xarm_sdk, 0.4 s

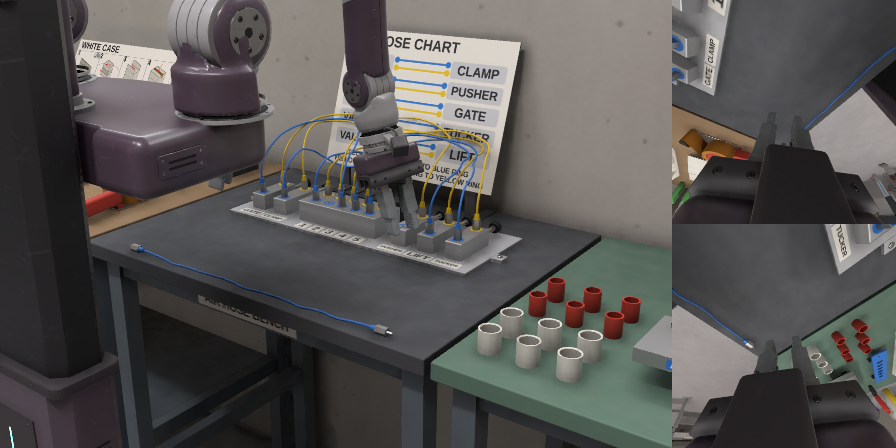R 352 -272 136, 2 -27 -96, 90 -41 14, 24. L 355 141 137, -3 23 -97, -94 -34 -5, 24. Base. Camera -730 -1020 621, 73 59 -34, 63 -78 -2
right.set_servo_cartesian([352.5, -271.5, 136.4, 171.8, 13.7, 63.6])
right.set_gripper_position(214)
left.set_servo_cartesian([355.0, 141.1, 136.7, -176.9, 13.1, -69.6])
left.set_gripper_position(214)
base.move(0.0, 0.0, 0.0)

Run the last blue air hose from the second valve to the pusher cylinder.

right.set_servo_cartesian([302.6, -285.9, 123.2, 174.6, 28.7, 73.6])
left.set_servo_cartesian([304.8, 191.5, 121.7, -178.1, 28.6, -80.0])
